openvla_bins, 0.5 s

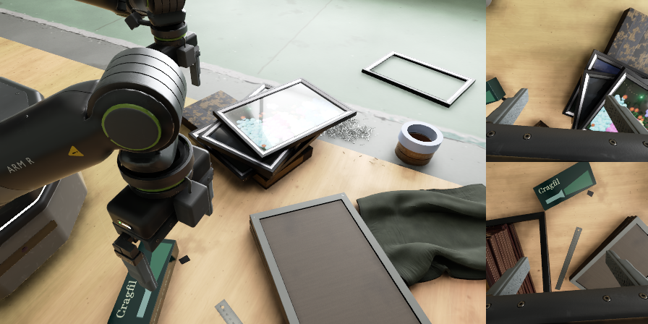R -82 99 404, 0 71 70, 48 -62 62, 110. L -143 -157 718, 0 71 70, 51 -60 61, 110. Camera 647, 0 -71 -70

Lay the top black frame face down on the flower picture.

128 128 128 128 128 128 255 205 153 153 128 165 164 120
